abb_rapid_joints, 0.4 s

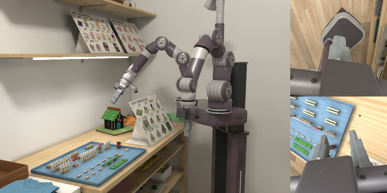R joints 30 4 37 99 71 29 -73, 492 -321 264, 61 18 -77, -20 -91 -37, 38. L joints 25 -12 50 110 0 32 4, 300 300 193, 0 0 -100, 48 -88 0, 0. Torso joints 745. Base. Camera 929 1461 550, -34 -93 -14, -94 34 -1
T_ROB_R: MoveAbsJ [30.2,4.2,37.1,99.0,70.9,29.3,-72.5], vmax, fine, tool0;
T_ROB_R: g_MoveTo 37.9;
T_ROB_L: MoveAbsJ [25.1,-12.3,49.9,110.4,0.3,31.9,3.6], vmax, fine, tool0;
T_ROB_L: g_MoveTo 0.0;
Set_torso [745.4];
Set_base [0.0,0.0,0.0];

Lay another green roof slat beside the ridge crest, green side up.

T_ROB_R: MoveAbsJ [14.0,6.4,36.1,98.3,70.6,23.7,-75.8], vmax, fine, tool0;
T_ROB_L: MoveAbsJ [25.1,-13.1,52.0,109.1,0.4,31.9,3.4], vmax, fine, tool0;
Set_torso [748.5];
Set_base [-0.2,-0.2,0.0];
